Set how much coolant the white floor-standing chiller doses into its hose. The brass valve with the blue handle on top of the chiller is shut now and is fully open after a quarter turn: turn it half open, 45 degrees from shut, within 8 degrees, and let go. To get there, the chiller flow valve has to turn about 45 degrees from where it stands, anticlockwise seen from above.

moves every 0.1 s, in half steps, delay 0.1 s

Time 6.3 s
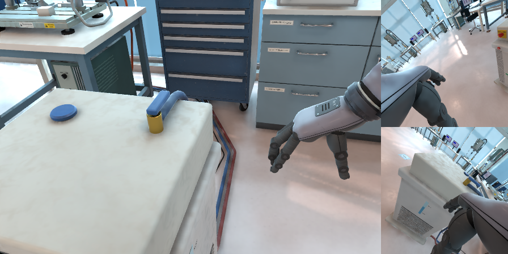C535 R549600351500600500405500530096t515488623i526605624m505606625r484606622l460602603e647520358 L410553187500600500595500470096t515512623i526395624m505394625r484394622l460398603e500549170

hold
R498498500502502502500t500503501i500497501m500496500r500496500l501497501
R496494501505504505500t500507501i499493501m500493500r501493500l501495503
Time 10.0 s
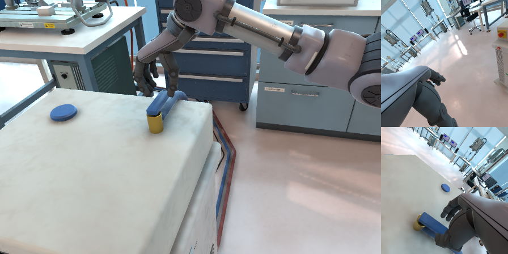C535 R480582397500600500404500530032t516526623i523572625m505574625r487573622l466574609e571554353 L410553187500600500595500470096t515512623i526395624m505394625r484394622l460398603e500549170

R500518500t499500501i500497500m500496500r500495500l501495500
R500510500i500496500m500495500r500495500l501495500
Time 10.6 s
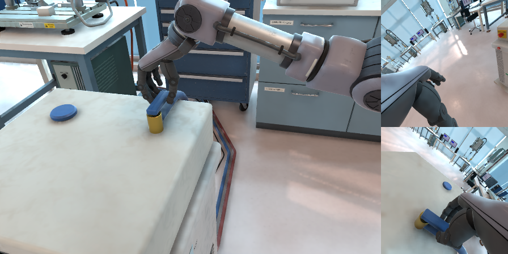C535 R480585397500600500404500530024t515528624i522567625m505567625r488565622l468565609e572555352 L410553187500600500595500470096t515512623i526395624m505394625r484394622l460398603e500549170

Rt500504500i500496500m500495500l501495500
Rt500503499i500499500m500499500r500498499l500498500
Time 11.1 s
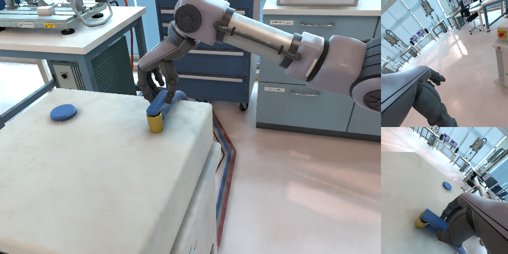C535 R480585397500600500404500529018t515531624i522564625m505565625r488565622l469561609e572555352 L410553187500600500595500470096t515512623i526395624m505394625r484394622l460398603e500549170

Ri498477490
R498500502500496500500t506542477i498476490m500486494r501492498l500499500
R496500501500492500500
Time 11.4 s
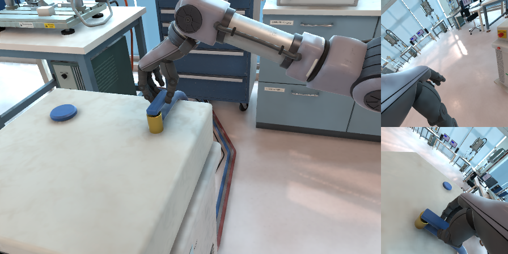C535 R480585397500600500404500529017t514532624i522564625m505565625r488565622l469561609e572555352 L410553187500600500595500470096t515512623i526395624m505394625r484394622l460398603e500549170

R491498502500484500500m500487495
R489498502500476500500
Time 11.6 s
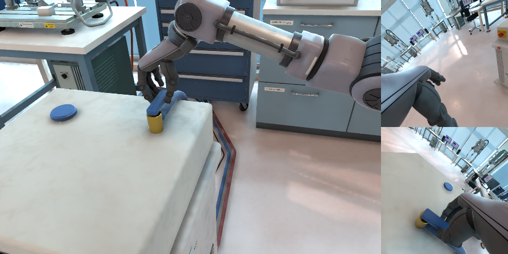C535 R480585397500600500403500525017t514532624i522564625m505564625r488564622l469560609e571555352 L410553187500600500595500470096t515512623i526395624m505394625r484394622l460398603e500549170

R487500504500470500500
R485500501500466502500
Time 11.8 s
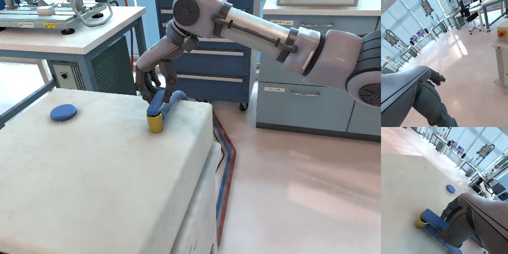C535 R479585398500600500401500515017t514532624i522564625m505564625r488564622l469560609e570554353 L410553187500600500595500470096t515512623i526395624m505394625r484394622l460398603e500549170

R485498501500466502500
R484500499500466500500
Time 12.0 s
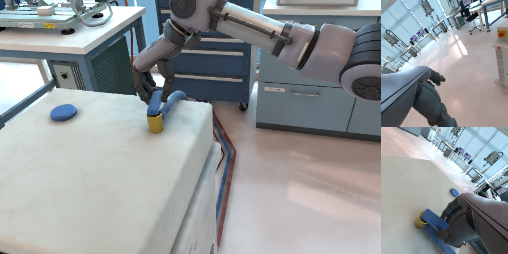C535 R477585398500600500400500503017t514532624i522564625m505564625r488564622l469560609e568552355 L410553187500600500595500470096t515512623i526395624m505394625r484394622l460398603e500549170

R484500499500464500500
R484500497500464500500
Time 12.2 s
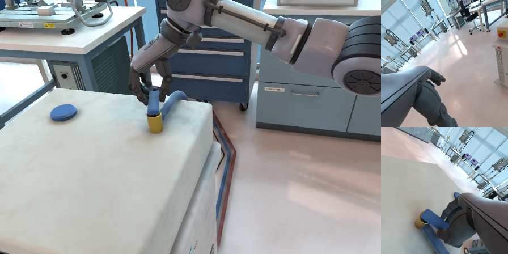C535 R476585398500600500400500490017t514532624i522564625m505564625r488564622l469560609e565550356 L410553187500600500595500470096t515512623i526395624m505394625r484394622l460398603e500549170

R484500497500466500500
R484500497500466500500
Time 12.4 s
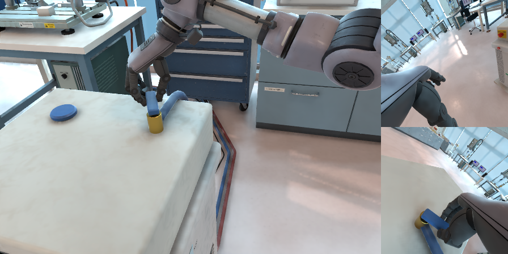C535 R475585398500600500403500477017t514532624i522564625m505564625r488564622l469560609e562548357 L410553187500600500595500470096t515512623i526395624m505394625r484394622l460398603e500549170

R485500495500466500500
R487500495500470500500
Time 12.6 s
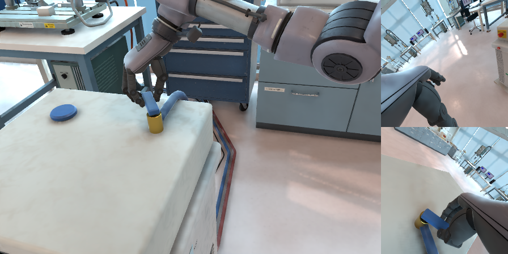C535 R473585397500600500406500465017t514532624i522564625m505564625r488564622l469560609e558545357 L410553187500600500595500470096t515512623i526395624m505394625r484394622l460398603e500549170

R489500496500478500500
R493500497500486500500
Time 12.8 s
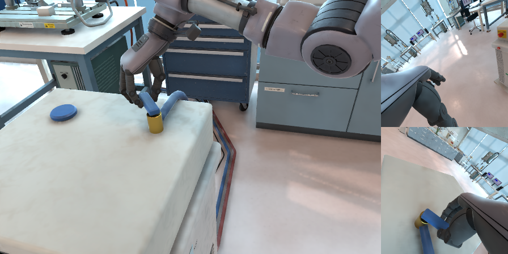C535 R472585397500600500410500456017t514532624i522564625m505564625r488564622l469560609e554542357 L410553187500600500595500470096t515512623i526395624m505394625r484394622l460398603e500549170

R494500497500492500500
hold
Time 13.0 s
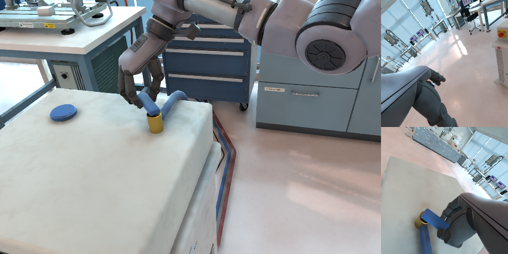C535 R472585397500600500412500452017t514532624i522564625m505564625r488564622l469560609e551541357 L410553187500600500595500470096t515512623i526395624m505394625r484394622l460398603e500549170

hold
Rt507541479i498477491
R498498500t503521493i499489497m500494498r500496499
Rt499500500i500501500m500500501r500500501
R498498500t500499500m500501500r500501500l500501500
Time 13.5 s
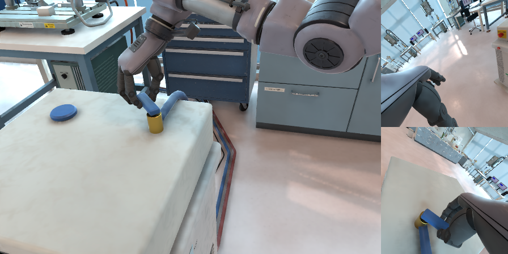C535 R472585397500600500413500451019t515531624i522564625m505565625r488564622l469560609e551540357 L410553187500600500595500470096t515512623i526395624m505394625r484394622l460398603e500549170

R498496500
R500490500t500501499i500501500m500501499r500501499l500502500
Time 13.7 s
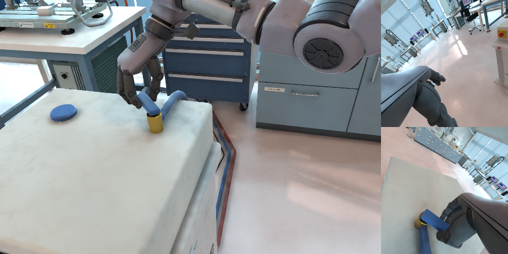C535 R471585396500600500413500451022t514528624i522565625m505565626r488565623l469560609e551540357 L410553187500600500595500470096t515512623i526395624m505394625r484394622l460398603e500549170

R500480500t500500499i500502500m500502500r500502500l500502500
R502466500t500496499i500505500m500505500r500505500l499506500
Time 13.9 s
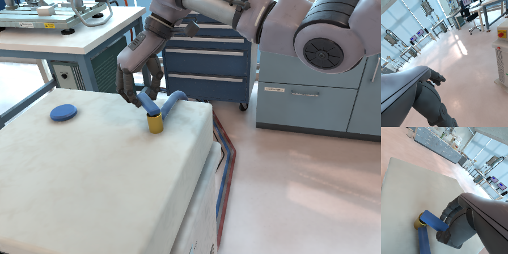C535 R471583396500600500413500451023t514528624i522566625m505566625r488566622l469562609e551540357 L410553187500600500595500470096t515512623i526395624m505394625r484394622l460398603e500549170

R506450501t500491500i501508500m500508500r499508500l498509500
R518434501t501489500i501511500m500510500r499509500l498511500
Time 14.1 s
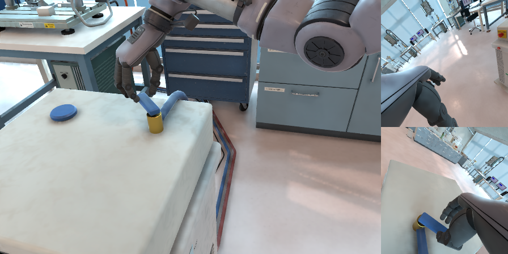C535 R472579396500600500413500451028t514526624i522569625m505569625r487569622l468565609e551540358 L410553187500600500595500470096t515512623i526395624m505394625r484394622l460398603e500549170

R532424502t501489501i501512500m500511500r499510500l497513500
R554432504498504500500t500490500i501511500m500511500r499510500l497513500
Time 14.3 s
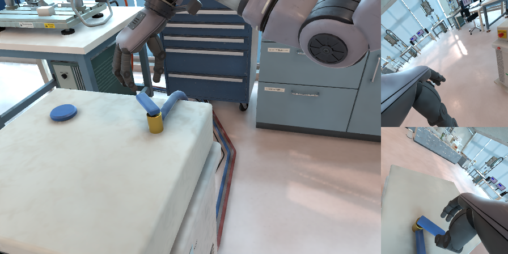C535 R474572397499600501413500451042t515519624i523576625m505576625r487575622l467572609e553539360 L410553187500600500595500470096t515512623i526395624m505394625r484394622l460398603e500549170

R572446506498508500500t500490500i501511500m500511500r499511499l497512500
R585466504498510498500t500489500i501511500m500511500r499511499l498510499
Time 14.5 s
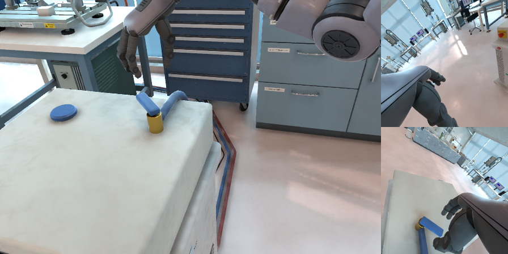C535 R480564397499600500412500453056t515512624i524583625m505583625r486582622l465582610e560539363 L410553187500600500595500470096t515512623i526395624m505394625r484394622l460398603e500549170

R591478505498510500500t500489500i501511500m500511500r499511500l498508498
R583488504498508500500t500492500l499506498
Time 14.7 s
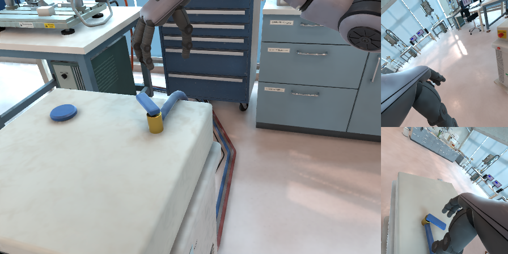C535 R489561398500600501410500456070t515506624i525591625m505590625r485589621l463588609e571538368 L410553187500600500595500470096t515512623i526395624m505394625r484394622l460398603e500549170

R571494504498506500500i500502500m500503500l499504499
R551498502i500499500
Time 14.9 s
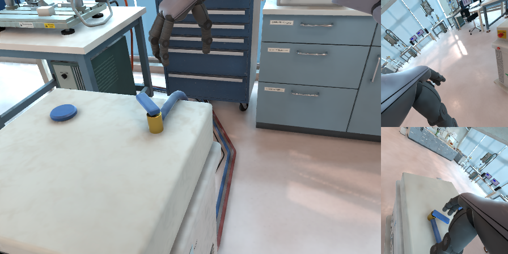C535 R498560398500600501409500459080t515501624i525596625m505595625r485594622l462592608e585534374 L410553187500600500595500470096t515512623i526395624m505394625r484394622l460398603e500549170

R536500503m500499500
R518500501
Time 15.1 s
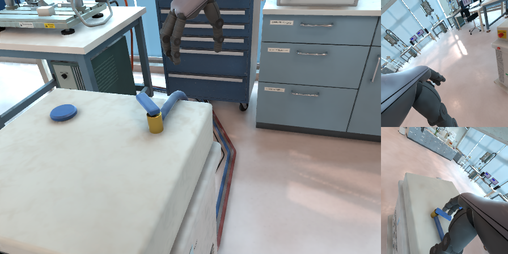C535 R502560398500600501409500460080t515499624i525595625m505595625r485594622l462594607e595528377 L410553187500600500595500470096t515512623i526395624m505394625r484394622l460398603e500549170

hold
hold
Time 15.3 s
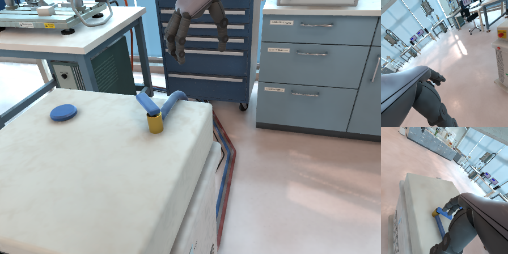C535 R504560398500600500409500460080t515499624i525594625m505594625r485594622l462593607e598524378 L410553187500600500595500470096t515512623i526395624m505394625r484394622l460398603e500549170

hold
hold
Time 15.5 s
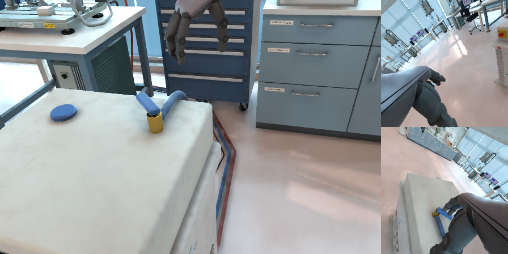C535 R504560398500600500409500460080t515499624i525594625m505594625r485594622l462593607e598524378 L410553187500600500595500470096t515512623i526395624m505394625r484394622l460398603e500549170

hold
hold
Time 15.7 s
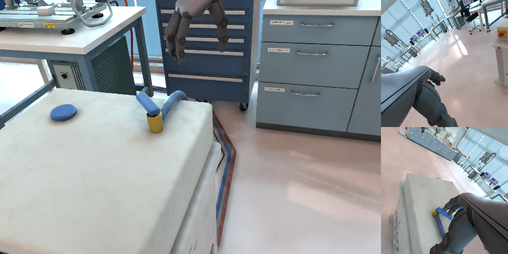C535 R504560398500600500409500460080t515499624i525594625m505594625r485594622l462593607e598524378 L410553187500600500595500470096t515512623i526395624m505394625r484394622l460398603e500549170

hold
hold
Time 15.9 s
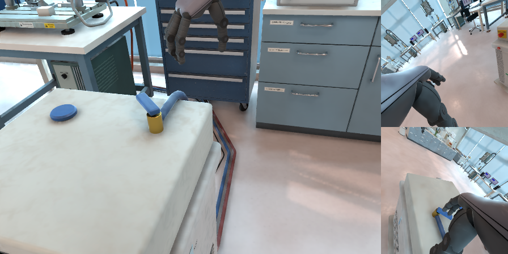C535 R504560398500600500409500460080t515499624i525594625m505594625r485594622l462593607e598524378 L410553187500600500595500470096t515512623i526395624m505394625r484394622l460398603e500549170

hold
hold
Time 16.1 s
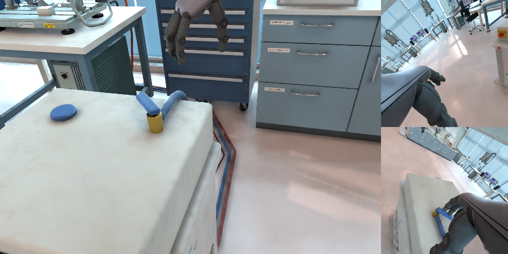C535 R504560398500600500409500460080t515499624i525594625m505594625r485594622l462593607e598524378 L410553187500600500595500470096t515512623i526395624m505394625r484394622l460398603e500549170

done
